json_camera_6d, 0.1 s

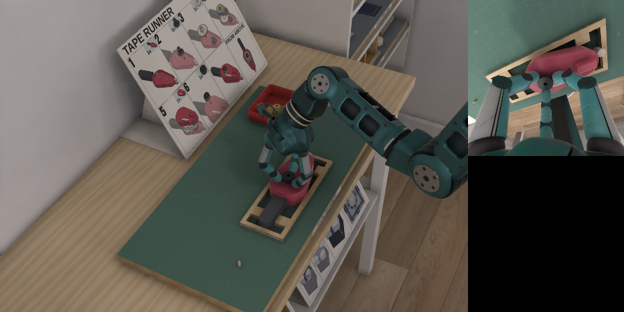R 115 40 1450, 4 73 69, 99 -10 6, 28, tips 0 -23 152, 19 11 152, -20 11 152. Camera 1098, -3 -73 -68
{"arm": {"position": [0.115, 0.040, 1.450], "rotation": [-0.112, -0.679, 0.726, 0.993, -0.103, 0.058], "gripper": 0.028, "thumb": [0.000, -0.023, 0.152], "index": [0.019, 0.011, 0.152], "middle": [-0.020, 0.011, 0.152]}}

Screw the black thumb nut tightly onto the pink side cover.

{"arm": {"position": [0.115, 0.039, 1.450], "rotation": [-0.573, -0.548, 0.610, 0.819, -0.411, 0.401], "gripper": 0.031, "thumb": [0.000, -0.023, 0.152], "index": [0.019, 0.011, 0.152], "middle": [-0.020, 0.012, 0.152]}}
